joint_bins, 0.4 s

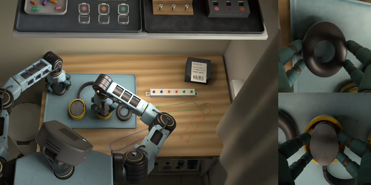R joints 55 34 -61 104 -117 103 150, 455 -127 815, 0 0 -100, 2 100 0, 40, tips 19 -29 130, 19 28 130, -19 28 131, -19 -28 131. L joints 89 11 -108 53 -80 75 -43, 588 91 793, 0 0 -100, 11 -99 0, 64, tips 19 40 131, 19 -40 131, -19 -40 131, -19 39 131. Torso joints 616. Base. Camera -291 -157 2345, 47 -8 -88, -6 -100 6

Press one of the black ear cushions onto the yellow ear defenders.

131 133 129 131 134 130 110 184 128 109 128 128 148 128 128 149 128 128 108 128 148 142 134 181 129 137 154 104 128 128 128 128 128 128 128 128 128 128 128 128 128 128 128 128
